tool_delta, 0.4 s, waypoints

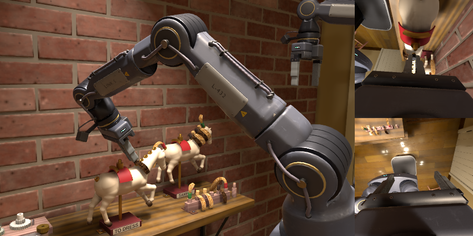R 413 -2 1010, 0 100 0, 79 0 61, 110. L -128 220 882, 43 84 34, -61 0 79, 8. Base. Camera 423, 0 12 99, 100 -2 0

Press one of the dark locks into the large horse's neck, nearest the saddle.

R500500500 L500500512500500500492
